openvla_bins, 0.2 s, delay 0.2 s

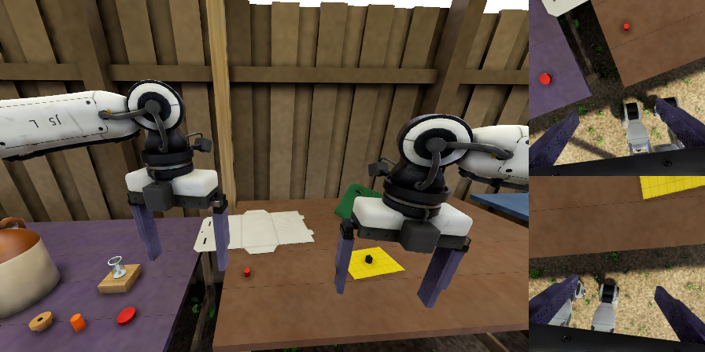R 204 198 308, 0 94 34, 99 6 -16, 128. L -143 150 329, 0 94 34, 99 6 -16, 128. Base. Head 10 20. Camera 501, 0 -94 -34

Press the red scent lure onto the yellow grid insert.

127 128 128 128 128 128 255 128 128 128 128 128 128 255 132 128 149 128 128
